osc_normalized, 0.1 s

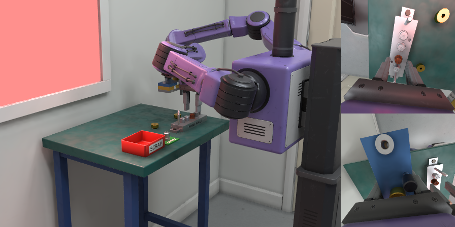R 604 -227 100, 0 0 -100, -100 -5 0, 61. L 465 -149 65, -1 0 -100, 100 5 -1, 42. Base. Camera -454 1236 538, 57 -77 -29, -80 -60 1

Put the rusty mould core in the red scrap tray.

[0.000, 0.000, 0.000, 0.000, 0.000, 0.000, -0.07, 0.001, 0.004, -0.022, 0.000, 0.000, 0.000, 0.10, 0.000, 0.000, 0.000]
